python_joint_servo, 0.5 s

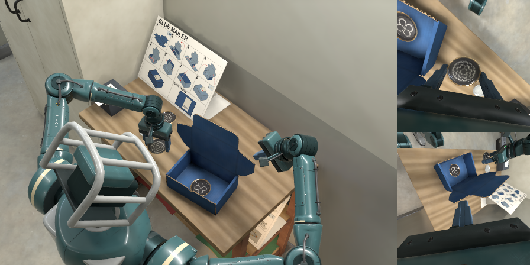R joints 100 53 -76 87 123 -85 47, 498 -187 295, 7 62 -78, 8 78 62, 0. L joints 116 44 -118 108 104 -75 74, 440 194 113, 1 1 -100, -28 96 0, 73. Torso joints 302. Base. Camera -239 -522 1340, 51 39 -76, 61 -79 0
right.servo_j([1.752, 0.919, -1.320, 1.521, 2.145, -1.482, 0.815])
right.gripper.move(0.000)
left.servo_j([2.025, 0.761, -2.068, 1.889, 1.819, -1.312, 1.298])
left.gripper.move(0.073)
torso.move(0.302)
base.move(0.000, 0.000, 0.000)

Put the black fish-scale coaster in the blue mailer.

right.servo_j([1.750, 0.920, -1.320, 1.522, 2.145, -1.481, 0.813])
left.servo_j([1.958, 0.420, -1.977, 1.755, 1.876, -1.280, 1.359])
left.gripper.move(0.060)
